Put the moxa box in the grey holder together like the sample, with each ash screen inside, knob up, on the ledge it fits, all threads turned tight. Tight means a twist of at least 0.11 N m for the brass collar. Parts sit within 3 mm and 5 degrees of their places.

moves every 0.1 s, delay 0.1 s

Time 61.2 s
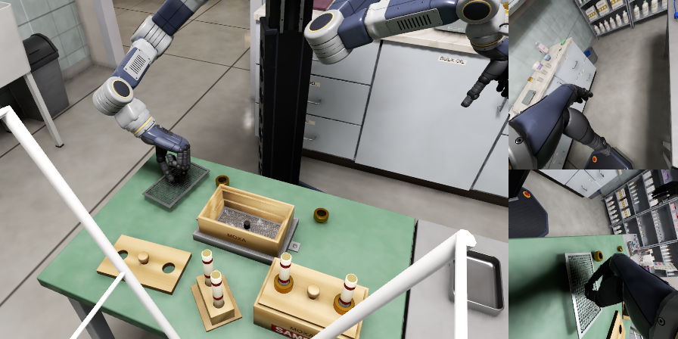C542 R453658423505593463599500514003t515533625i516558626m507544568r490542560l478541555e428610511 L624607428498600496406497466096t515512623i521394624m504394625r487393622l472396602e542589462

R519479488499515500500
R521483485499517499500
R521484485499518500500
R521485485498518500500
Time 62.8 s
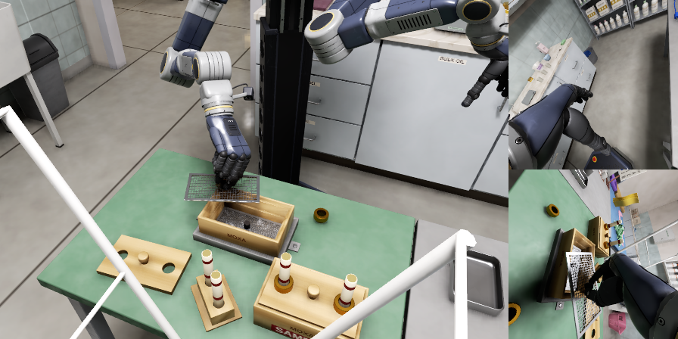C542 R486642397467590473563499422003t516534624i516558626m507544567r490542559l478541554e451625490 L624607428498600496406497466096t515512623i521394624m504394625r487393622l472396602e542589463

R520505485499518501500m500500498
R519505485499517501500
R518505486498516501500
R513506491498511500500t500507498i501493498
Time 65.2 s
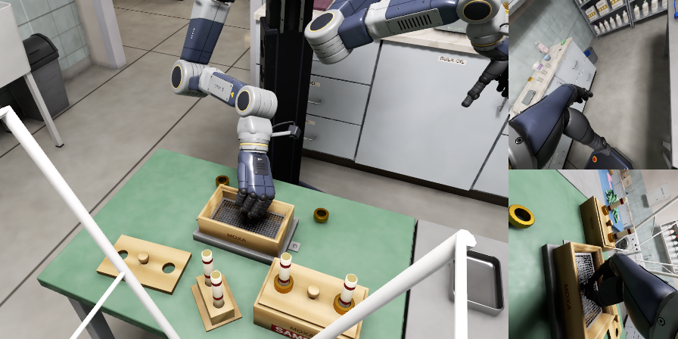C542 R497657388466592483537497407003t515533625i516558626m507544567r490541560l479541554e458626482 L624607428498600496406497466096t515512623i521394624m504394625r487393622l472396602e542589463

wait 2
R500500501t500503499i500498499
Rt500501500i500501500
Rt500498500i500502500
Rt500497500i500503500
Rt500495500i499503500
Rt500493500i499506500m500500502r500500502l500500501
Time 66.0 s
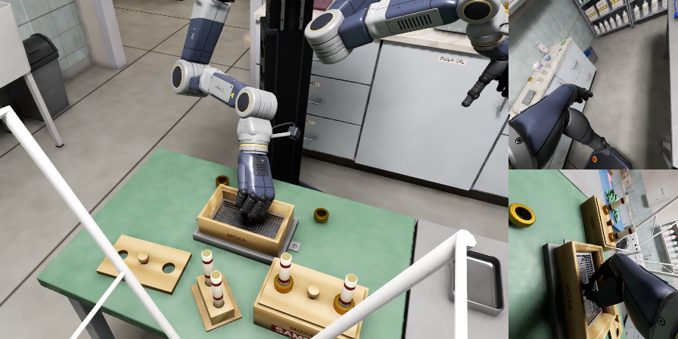C542 R497657388466592483537497407006t514532624i516561626m507544567r490541560l479541554e458626482 L624607428498600496406497466096t515512623i521394624m504394625r487393622l472396602e542589463

Rm500499503l500498503
Rt501495500i500503499m500498504l500499504
Rt502496500m499499504r500500502l500499504
Rr500500502l501500502
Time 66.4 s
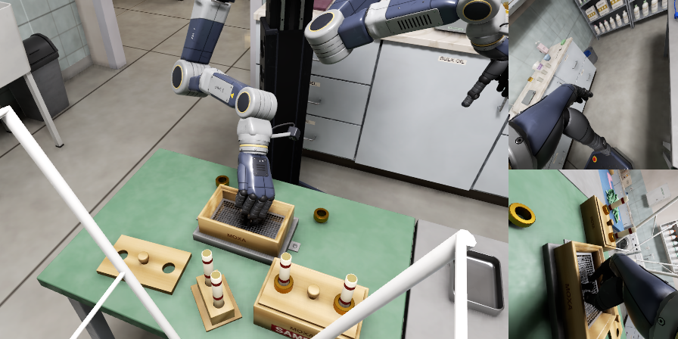C542 R497657388466592483537497407013t514526624i515566626m507543571r490541562l478539557e458626482 L624607428498600496406497466096t515512623i521394624m504394625r487393622l472396602e542589463

R500495501t502498500r500500502l501500502
R500486501t501499500m500501502r500500502
R496478499499498500500t500498500i500504500l500500501
R490475497499494500500t499499500m500500501
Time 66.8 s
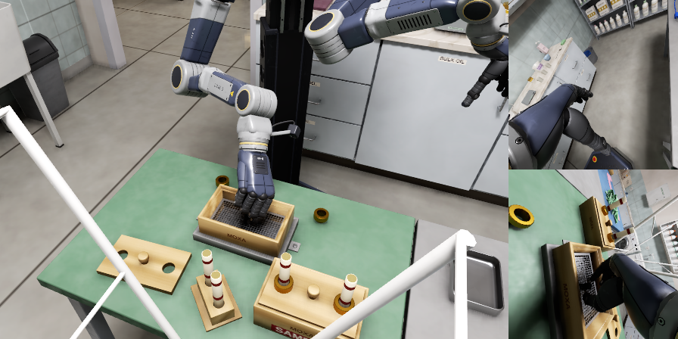C542 R497653388466592483538497407016t516524624i515566625m506543574r490541564l479539559e457625480 L624607428498600496406497466096t515512623i521394624m504394625r487393622l472396602e542589463

R481478495499490500500t499500500r500499501e481492497
R472483491499485500500
R468488490499482500500
R467490489499482500500
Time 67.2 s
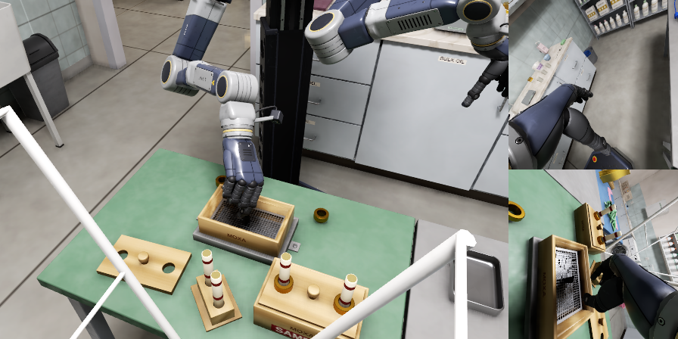C542 R487645384469592476554496416018t515524624i516570625m506543574r490540566l479539560e447621481 L624607428498600496406497466096t515512623i521394624m504394625r487393622l472396602e542589462

R467492489499482501500
R467494489499482501500
R467497489500482500500
R467501489500482500500
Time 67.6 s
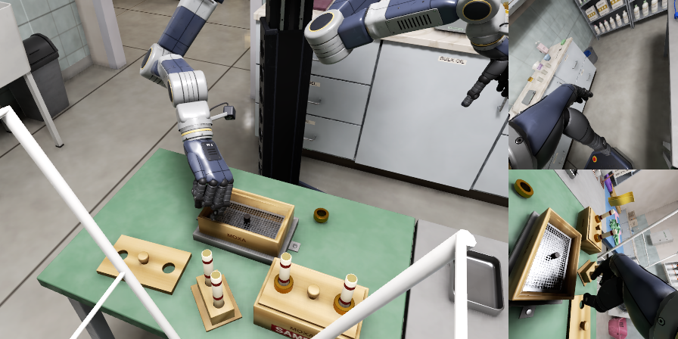C542 R473642379476591467574496433018t515524624i516570625m506543574r490540566l479539560e436614480 L624607428498600496406497466096t515512623i521394624m504394625r487393622l472396602e542589462

R467505489500481501500
R467509489500481502500
R468511488500482502500
R468513489500482502500
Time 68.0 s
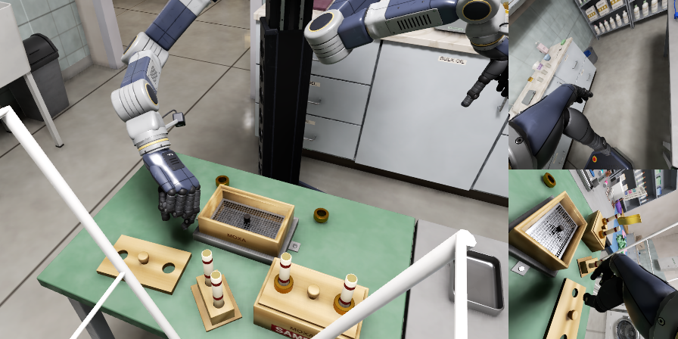C542 R458646373484591462590497456018t515524624i516570625m506543574r490540566l479539560e430606475 L624607428498600496406497466096t515512623i521394624m504394625r487393622l472396602e542589462

R469514489500482502500
R472514490500484501500
R481514493500488501500
R491514498499494501500
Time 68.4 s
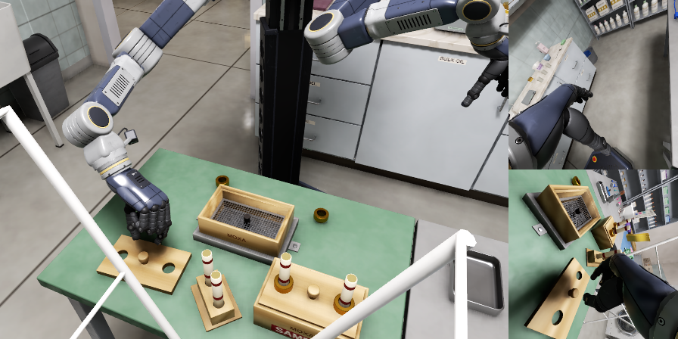C542 R445652367493591460598499479018t515524624i516570625m506543574r490540566l479539560e431601465 L624607428498600496406497466096t515512623i521394624m504394625r487393622l472396602e542589462

R497510501
R500504502
R501500501
hold
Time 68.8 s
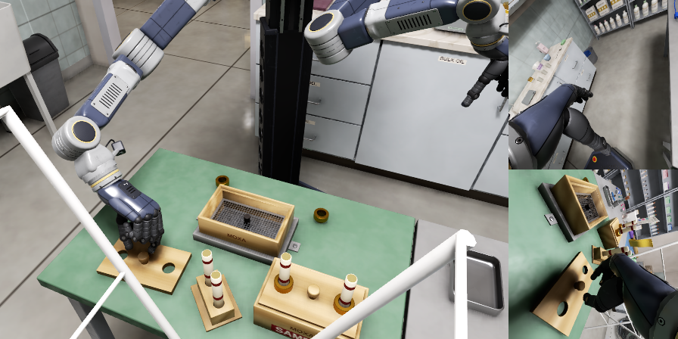C542 R444656367493591459598499483018t515524624i516570625m506543574r490540566l479539560e432601464 L624607428498600496406497466096t515512623i521394624m504394625r487393622l472396602e542589462

hold
R501507501501500501500e501497496
R501515501t500504500i499497500e503499494
R501516501t500505500i499496500
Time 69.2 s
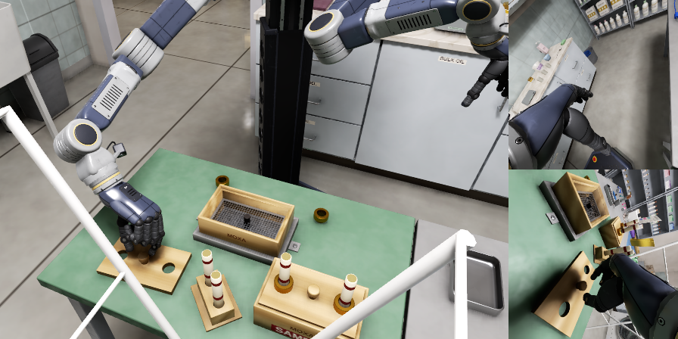C542 R444659367493591460598500483017t515524624i515569625m506543574r490540566l479539560e432601463 L624607428498600496406497466096t515512623i521394624m504394625r487393622l472396602e542589462

R501513501t500505500
R501507501t500504500i500495500
Rt500504500i501495500
hold
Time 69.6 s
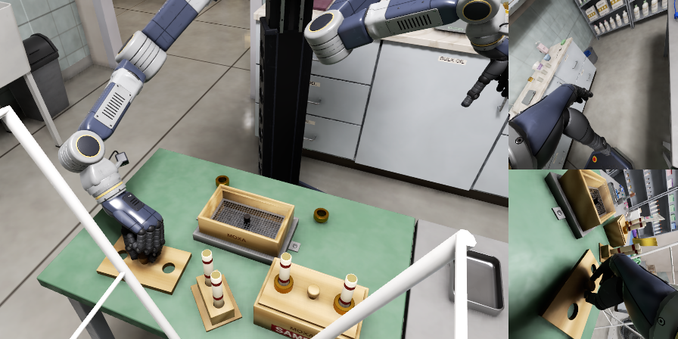C542 R444663367493591460598500482010t515530624i515565625m506543574r490540566l479539560e433602463 L624607428498600496406497466096t515512623i521394624m504394625r487393622l472396602e542589462

Rt500499500i500499500
Rt500504499i500495499m500500499l500500499
Rt501509497i501491497m500500497r500500497l501500497
hold
Rt501510497i501491497m500500497r500500497
Rt501509498m500500497r500500497l501500497
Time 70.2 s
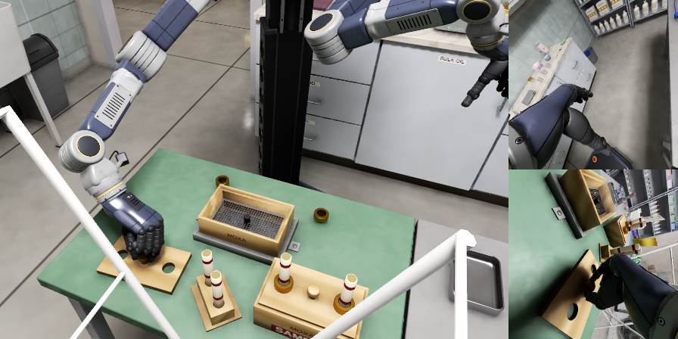C542 R444663367493591460598500483007t515531624i515563625m506543571r490540563l479539557e433602463 L624607428498600496406497466096t515512623i521394624m504394625r487393622l472396602e542589462

Rm500500497
R501497502m500500497r500500497
R501489502m500500497r500500497l500500498
R501479501
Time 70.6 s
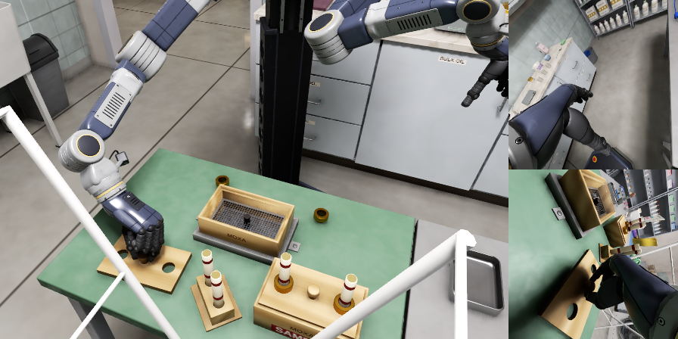C542 R444663367493591460598500483007t516531624i515563625m506543568r490540560l479539555e433602463 L624607428498600496406497466096t515512623i521394624m504394625r487393622l472396602e542589462

R501466501m500500497r500501497l500501498
R503457502
R512452506e487489507
R522454510499501501500m500501498r499501499l500501499e487491510
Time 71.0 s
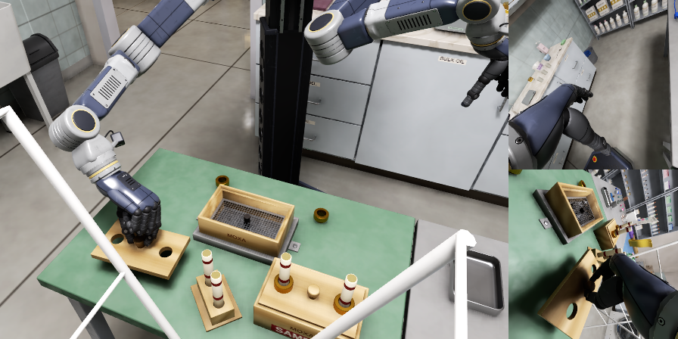C542 R446645368492591460598500483007t516531624i515563625m506544565r491541557l479540552e428598466 L624607428498600496406497466096t515512623i521394624m504394625r487393622l472396602e542589462

R533460514e491496511
R540467517499502501500e495500510
R545475519499502501500m500501499r500502499l500501499e497503508
R548481520499502502500
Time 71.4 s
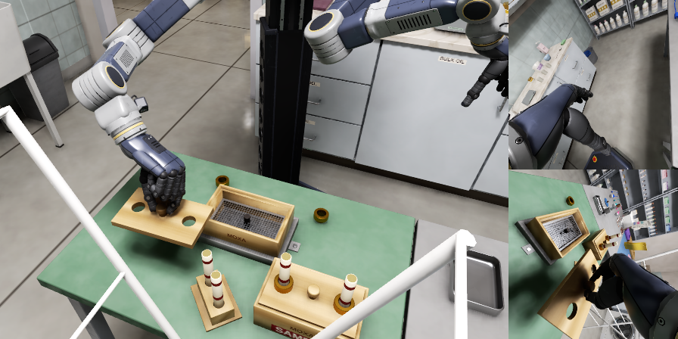C542 R462631374489590458598502480008t516531624i515563625m506545563r490542556l478541551e425598471 L624607428498600496406497466096t515512623i521394624m504394625r487393622l472396602e542589462

R549492521499502502500
R550504521499502501500
R548515521499502501500e511515504
R545520519499502501500e512515503
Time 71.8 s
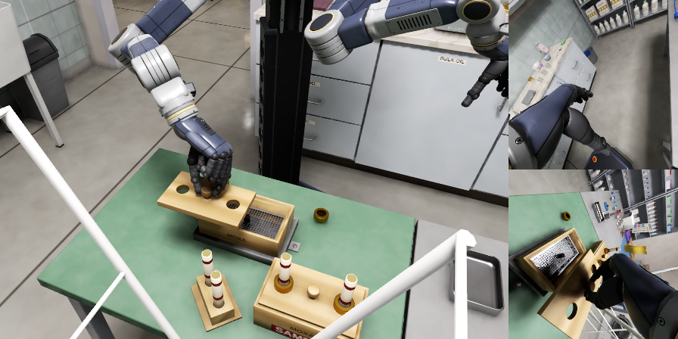C542 R483632383485589457597505477008t516531624i515563625m506545562r490543556l478542551e428603473 L624607428498600496406497466096t515512623i521394624m504394625r487393622l472396602e542589462

R539520517499502501500e513515502
R531518514
R519515509
R509512505
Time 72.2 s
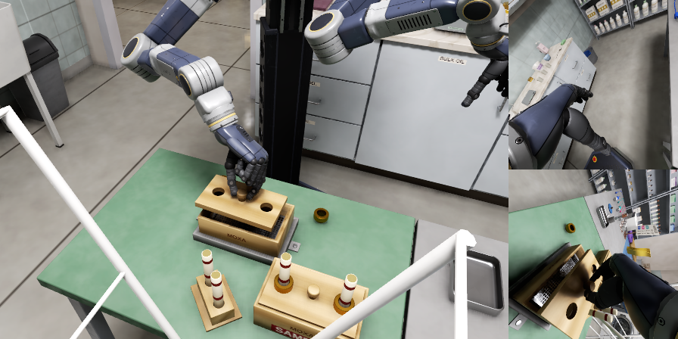C542 R496640388484589457597505475008t516531624i515563625m506545562r490543556l478542551e433609474 L624607428498600496406497466096t515512623i521394624m504394625r487393622l472396602e542589463

R503507503
hold
hold
hold
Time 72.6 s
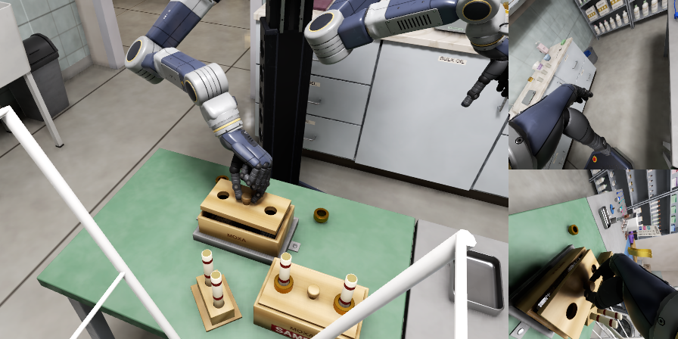C542 R496642389484589457597505475008t516531624i515563625m506545562r490543556l478542551e434610475 L624607428498600496406497466096t515512623i521394624m504394625r487393622l472396602e542589463

R501501500499500502500
R501504500498499504500
R501505501
R501505501
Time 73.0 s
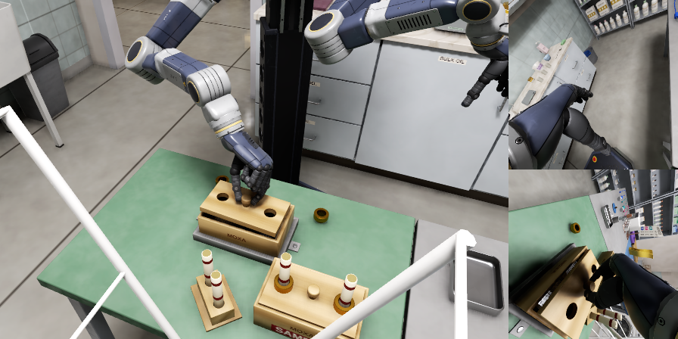C542 R496644389481587455597508476008t516531624i515563625m506545562r490543556l478542551e434610475 L624607428498600496406497466096t515512623i521394624m504394625r487393622l472396602e542589463

R503503502t499509498
R505501503
R504502502500500499500
R500504501501500497500
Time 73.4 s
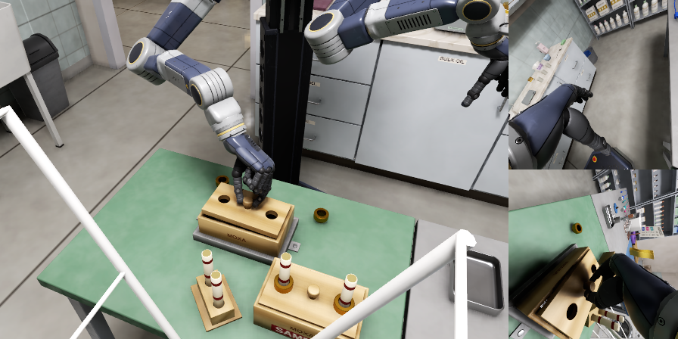C542 R497646389482588455597508475008t515530625i515562625m506545562r490543556l478542551e435611475 L624607428498600496406497466096t515512623i521394624m504394625r487393622l472396602e542589463

R498504500503500496500
R498503499503500496500
R499501499502500497500
hold
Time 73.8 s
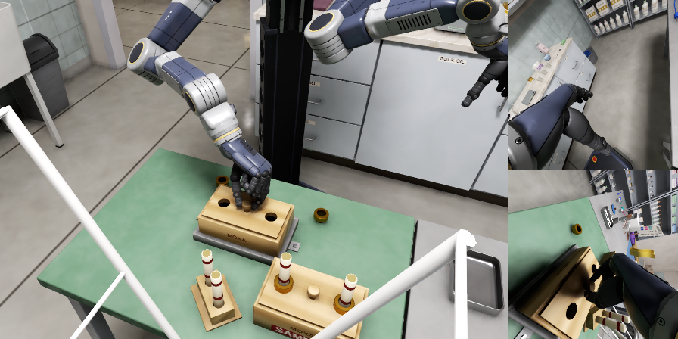C542 R497648388487590459597503476008t515531625i515562625m506545562r490543556l478542551e435611476 L624607428498600496406497466096t515512623i521394624m504394625r487393622l472396602e542589462

hold
Rt500508498i501494499
Rt500502499i500498499
Rt500499500i500501500
Rt500498500i500502500
Rt500497500i500503500
Rt500496500i500504500
Rt500495500i500502500m500500501r500500501l500500501
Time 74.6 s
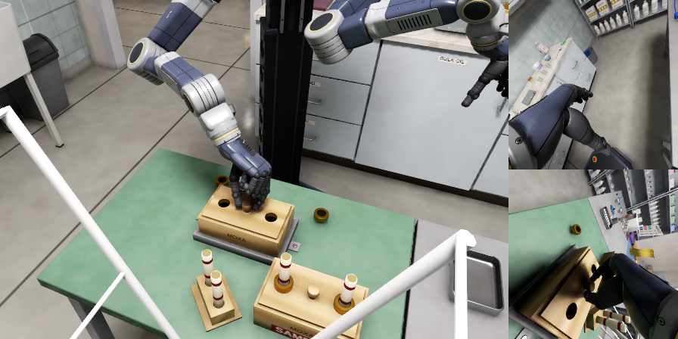C542 R497647388487590459597503476012t515528625i515565625m506545562r490543556l478542551e435611476 L624607428498600496406497466096t515512623i521394624m504394625r487393622l472396602e542589463

R500500501t500497500i500502500m500499505r500498504l500498504
R500499501m500498507r500499503l500499503
R501493501i500501500m500498507r500498506l501498505
R501486501m500498504r500499505l500500503
